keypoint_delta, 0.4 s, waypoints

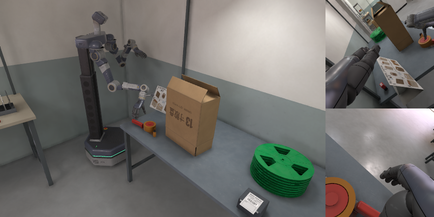R -169 874 1527, 11 99 -7, -55 0 -83, 96, tips 15 -12 123, 21 106 124, 4 106 125, -13 107 122, -28 104 102. L -239 554 2146, 19 95 -24, -58 30 76, 30, tips 55 -104 74, 26 -143 96, 4 -154 102, -18 -145 97, -40 -122 85. Base. Camera 996, 1 46 89, 100 -2 0

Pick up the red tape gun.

R500527499488500481513500519t500516501i500484501m500485500r500485500l501491505 L500500500503499496497501503t501499500i500500500m500500500r500500500l500500501 B500500500
